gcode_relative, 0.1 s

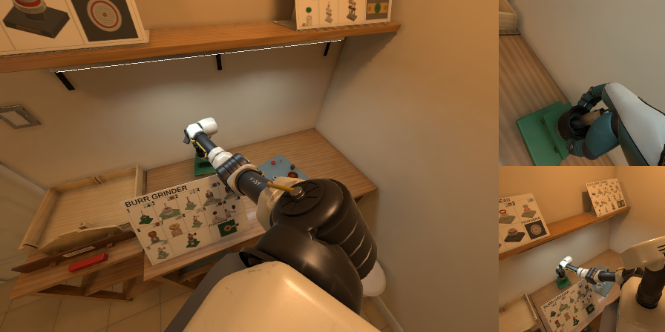R 636 -461 148, 0 -1 -100, 98 -18 0, 57, tips 15 12 124, 24 84 125, 6 83 125, -10 40 64, -21 39 58. Base. Head -55 49. Camera 38 -70 772, 38 -54 -75, -82 -58 0

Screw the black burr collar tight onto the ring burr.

G91 G1 X0.2 Y-0.4 Z0.1 A-0.1 B0.1 C0.3 S39.8
M100 (thumb) 0.1 4.9 -0.5
M100 (index) 0.1 -2.4 0.0
M100 (middle) -0.1 -2.3 -0.9
M100 (ring) 0.0 -0.4 -1.9
M100 (little) -0.1 0.0 -1.7
